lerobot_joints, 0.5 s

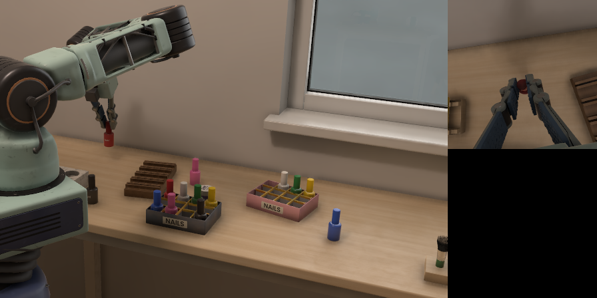R joints -4 78 76 94 -108 61 -111, 494 491 132, 40 31 -86, 61 -79 -1, 15. Torso joints 392. Camera -329 -894 637, 64 69 -34, 75 -66 4
{"j1.pos": -4.4, "j2.pos": 78.1, "j3.pos": 76.2, "j4.pos": 93.8, "j5.pos": -107.9, "j6.pos": 61.3, "j7.pos": -111.0, "grip.pos": 11, "t1.pos": 392.0}

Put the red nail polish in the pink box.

{"j1.pos": 9.2, "j2.pos": 73.5, "j3.pos": 80.6, "j4.pos": 100.4, "j5.pos": -103.5, "j6.pos": 62.6, "j7.pos": -113.7, "grip.pos": 0, "t1.pos": 391.4}
